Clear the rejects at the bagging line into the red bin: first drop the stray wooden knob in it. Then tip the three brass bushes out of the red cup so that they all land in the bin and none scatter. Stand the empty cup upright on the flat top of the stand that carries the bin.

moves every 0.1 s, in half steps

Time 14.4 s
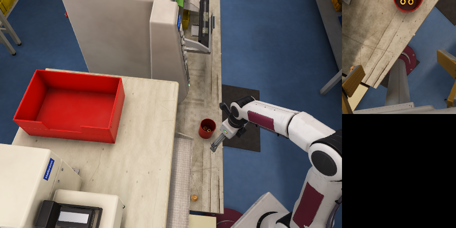C560 R572746362500600500576500565144

R500500500500500500495
R496506495503496500500
R488518486506492499484
R478536470512482497500
R466556453520472498473
R457570438524462498500
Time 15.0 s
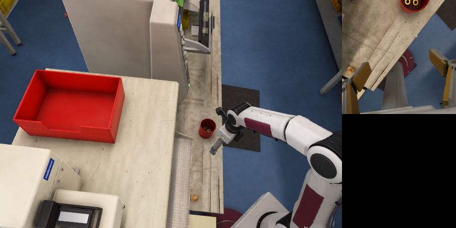C560 R569751358501600505571495570116

R452578432526456500489
R450580428523454500500
R448580427520452503490
R451574429514454505500
R455566434508456509500
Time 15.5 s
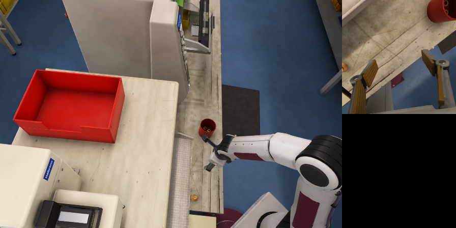C560 R560766345497598521546483587095

R460558441503458510491
R464552442498460509500
R466550443495462509500
R469546448493464509493
R474540452491466508500
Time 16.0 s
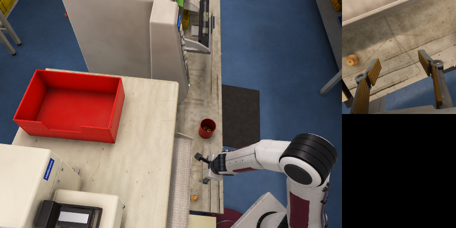C560 R552777334486597519522485596079

R478534457491468508500
R480530457489470507497
R484526462488472506500
R487520465489476504500
R493512477490482503500
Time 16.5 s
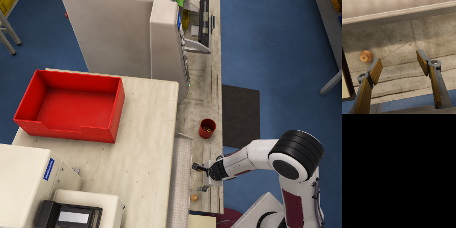C560 R548783326479597509502491600076

hold
hold
hold
hold
R498500499500500500497
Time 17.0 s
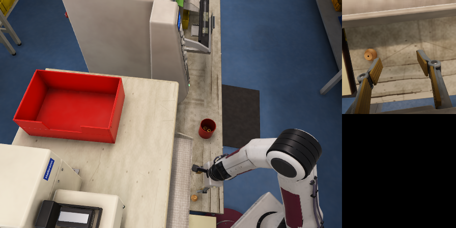C560 R548783324478597506498493600076

R496502489496492502500
R494504475492480504494
R493506459489468504500
R493508447486458505497
R494512439485452506500
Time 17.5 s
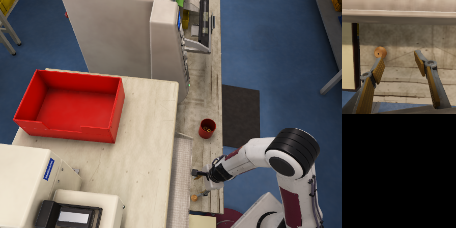C560 R546784318476597497481499598066

R494516439487452507497
R493526447491456508500
R489534456497464508500
R488536470499474507500
R486530482502486504500
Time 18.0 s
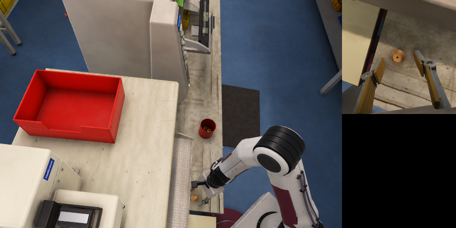C560 R544790309473595486456501590063

R491520493502494504500
hold
hold
R500500500
hold
hold
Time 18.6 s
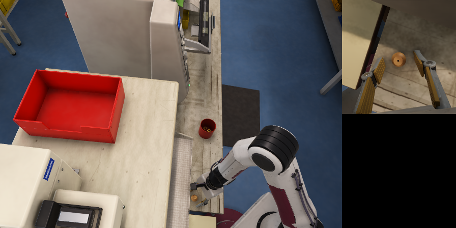C560 R543792308472595486455500589063

R500500500500500500460
R500500500500500500460
R500500500500500500460
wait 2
R500500500500500500460
R500500500500500500469
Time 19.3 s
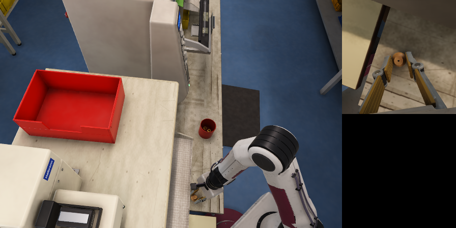C560 R543792308472595486455500589030

hold
R502496507503502500500
R502486520506506499500
R506472545511512499500
R508454572520522498500
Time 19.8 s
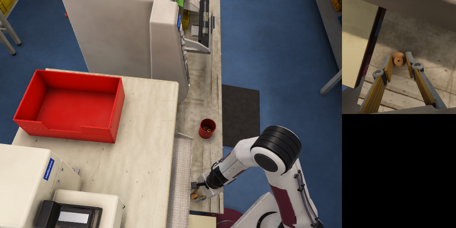C560 R543791310472595488456499590029

R508440590525530497500
R508430595531536496500
R505424585532538495500
R506418571531538493500
R505412552526536495500
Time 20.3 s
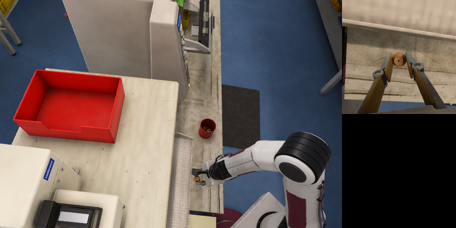C560 R545777327475596513478481596029

R507410536520534498500
R507410523516530499500
R508406516512526501500
R505396509508526506500
R501384506505526509500
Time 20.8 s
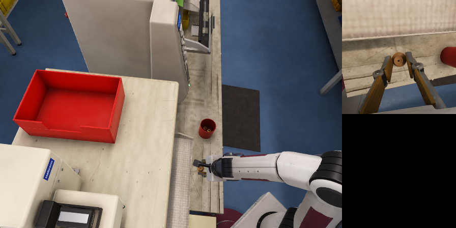C560 R547759333479594529498470595029

R496370502502526514500
R490360500499524517500
R483354499497520520500
R478352498496518522500
R474352500494514524500
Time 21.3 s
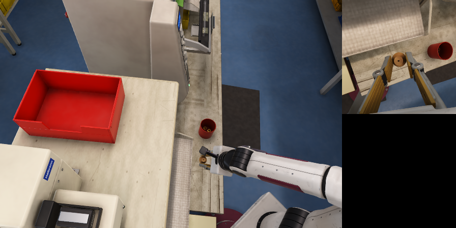C560 R545731333474591533517471594029

R473352499494514524500
R472352501494512524500
R470352499496510525500
R469352501496508525500
R468352503498508526500
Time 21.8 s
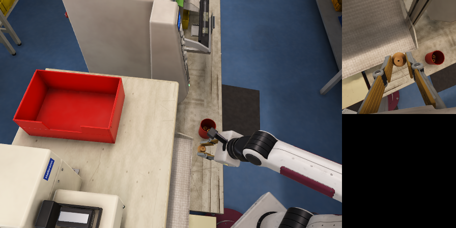C560 R539702333462586533529477593029

R466352504498508526500
R465352503499506527500
R462354503499504527500
R459354504500504526500
R449358506502504527500
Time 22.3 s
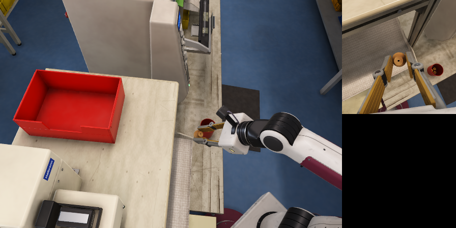C560 R532673334449579534536484592029

R439362506502504527500
R423372508502502527500
R407384509503500525500
R392396512502498524500
R382406512502498524500
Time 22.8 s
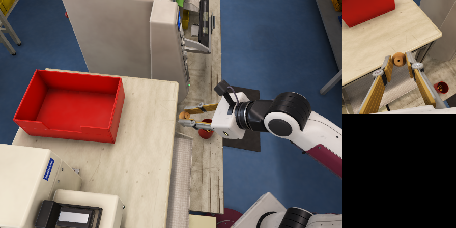C560 R517647336437569536540489591029

R381418514501498521500
R387428511502498520500
R409446510502498517500
R432464506
R461480505
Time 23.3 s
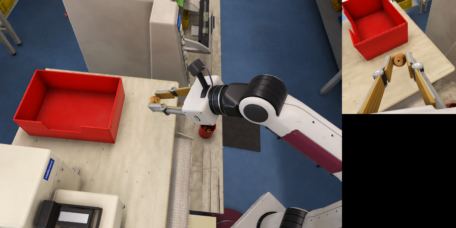C560 R497634338429561536540493591029

hold
hold
R497500500
hold
hold
R483496502500500503500
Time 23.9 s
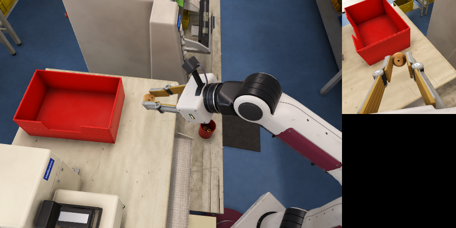C560 R494633339428560536540494591029

R464492505
R425484508501500506500
R395480512499498507500
R368486514500498510500
R357498515500498510500
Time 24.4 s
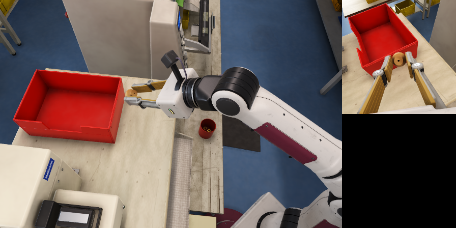C560 R480630340426558535540495592029

R357522515498498509500
R359546515496500505500
R369566515
R379576512496500502500
R396574510496500502500
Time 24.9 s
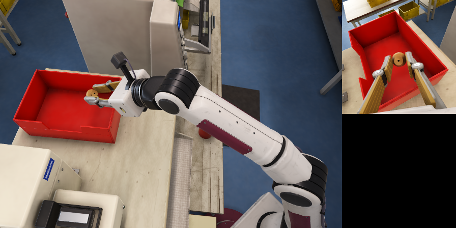C560 R453638344425557534540498592029

R413566508
R437550507497500500500
R459532507498500499526
R478518503
hold
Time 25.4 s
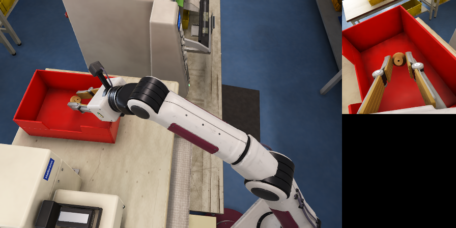C560 R441648345425558533540500592035

hold
hold
hold
hold
hold
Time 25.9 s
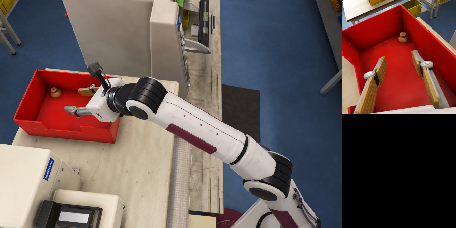C560 R440648345425558532540500592056

hold
R502498501
R509486502502500501500
R522470502500502503500
R549444502504504505500
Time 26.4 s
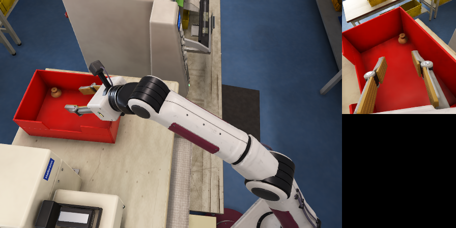C560 R442646345425557533540500592056

R574424502504506505500
R602414506505508506500
R620418512505512506504
R633436517504514505500
R641456521504516505509
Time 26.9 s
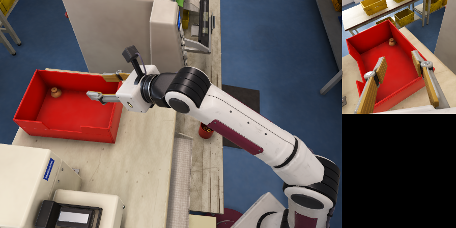C560 R463631347425552540546499589056

R646484524500516503500
R647506526499518502514
R648526528498518499500
R646540527498520499505
R644548526500520497500
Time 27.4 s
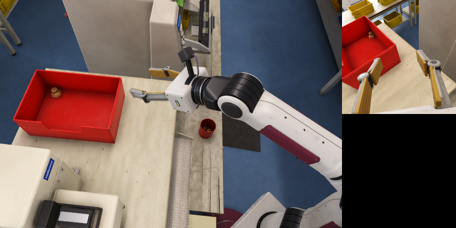C560 R492633352429551548556500583075

R642556526500520497504
R639560527500520497500
R638566528500520497505
R633572527501522496500
R629580529501522496505
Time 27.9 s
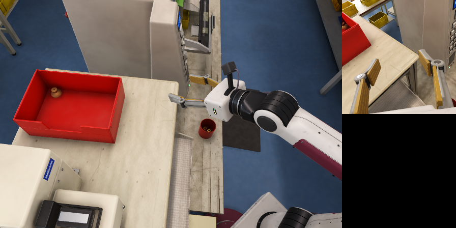C560 R519646357436551558567499575087

R617592532502522494500
R605604534502522494504
R587618537502520494500
R573626539501518493505
R559636541501514493500
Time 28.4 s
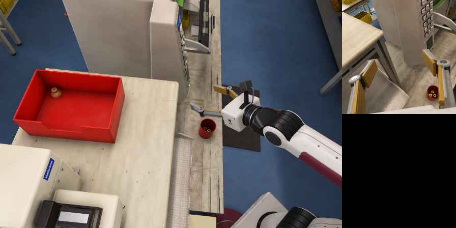C560 R538667364446552566576496565098

R549638541501512493505
R544642542501510493500
R541642542499508494504
R541642542498504493500
R540642543496502495505
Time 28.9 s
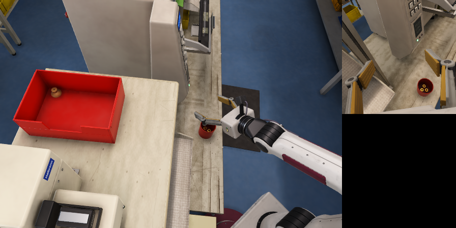C560 R546696372452554569579493561110

R538642542494498495500
R540642543494496495505
R539640541492494497500
R539640541491492495504
R541640542490490497500
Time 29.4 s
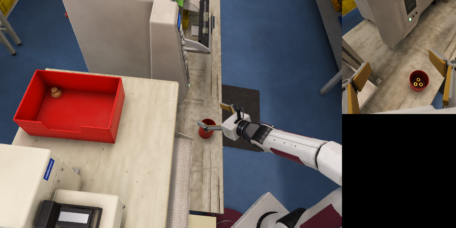C560 R554724380451559564576494565121

R540640543490488497505
R541642542488486499500
R541640542488486499500
R541634539488486499500
R536622535491488498500
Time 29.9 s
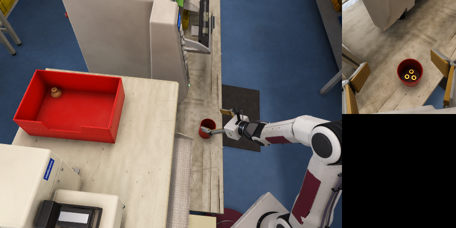C560 R562751389445564554569498572126

R529596528494490498500
R520568520496492499500
R511538511
hold
hold
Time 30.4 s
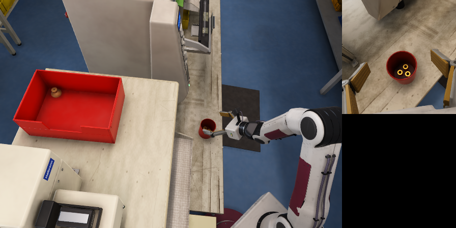C560 R565762392443565550566500575126

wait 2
R496510502502500501500
R491526508504500505500
R483550515508500509500
R480570520510500513489
R477584520513500515500
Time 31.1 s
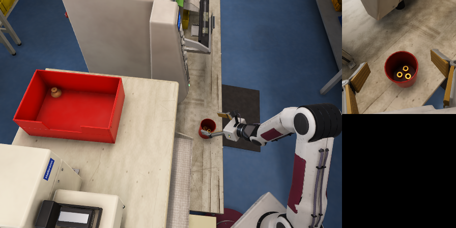C560 R563768394441562552566500575126

R481588518513500515482
R486584512515500514500
R492576507511502511500
R496560505508502509500
R498542503505502506500
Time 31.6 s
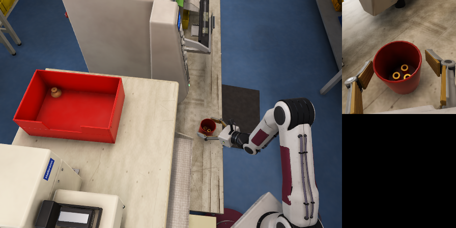C560 R560784396436552557566500575108

hold
hold
R500504500
hold
hold
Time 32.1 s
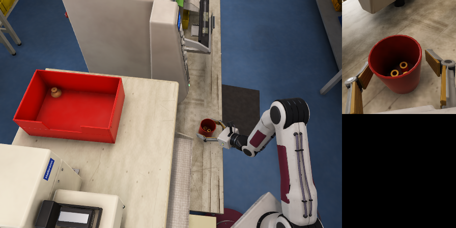C560 R560787396435550557566500575108

hold
R500500500500500500460
R500500500500500500460
R500500500500500500460
R500500500500500500460
R500500500500500500460
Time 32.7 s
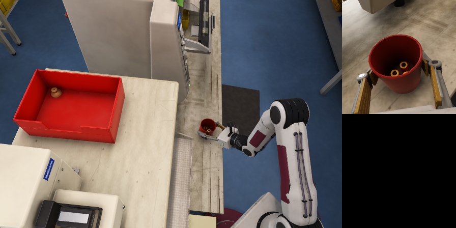C560 R560787396435550557566500575077

R500500500500500500490
R498492499500500500490
R496480495500500500490
R490454490500502500500
R485424483500504500500
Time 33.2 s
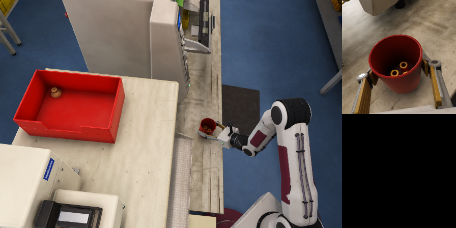C560 R559784396436550558567500574077

R478392476498506499500
R475370470500508497500
R473358466500510497500
R471354465501510498500
R473352464500510500500
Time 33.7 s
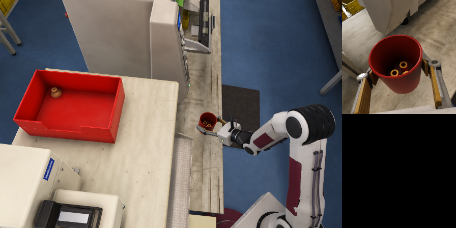C560 R554758390440551561571499570077

R473352464502510501500
R473352464502510501500
R473352464503510500500
R473352464503508500500
R471352462503508500500
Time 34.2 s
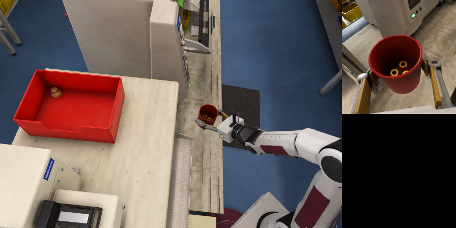C560 R549729383445551566576498565076

R474352462502508501500
R474352462503506502500
R474350462503506502500
R474352462
R472350461
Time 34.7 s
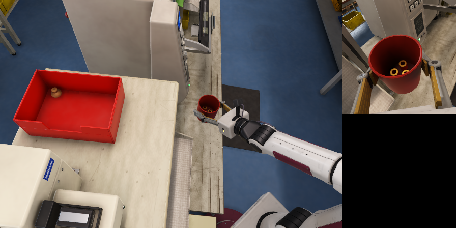C560 R543699375448549569579497562076

R474352462
R472352461
R472352461
R468354460500496503500
R462354461500494503500
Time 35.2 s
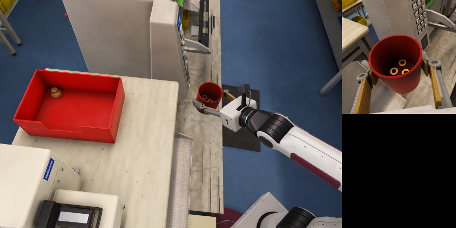C560 R538670368447549569579497562076

R452358460500492503500
R438362462500490503500
R421374464499488504500
R403388465498486506500
R386404467497484508500
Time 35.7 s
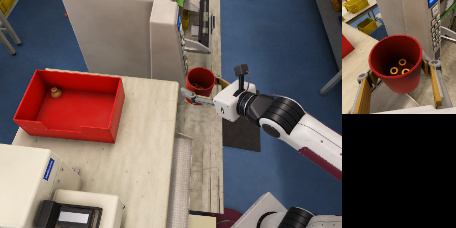C560 R524645361442549565574500567076

R373416467497484508500
R366426470497482508500
R361432470497484510500
R358438471496484512500
R356442470496484515500
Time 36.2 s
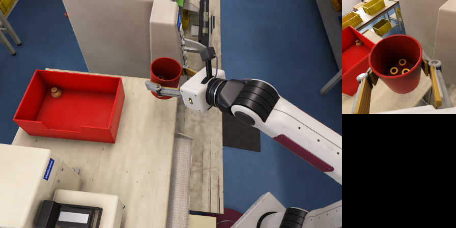C560 R497630355433548557567505574076

R356448470495486516500
R354454470494486518500
R352462472491486521500
R350468472490486525500
R350478472487488530500
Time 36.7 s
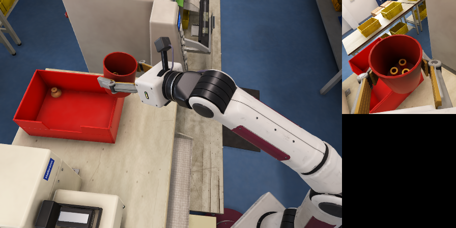C560 R471623350424543549560516579076

R347486472485488532500
R351494473484488533500
R358498474485490532500
R382502476486490527500
R411502484488494521500
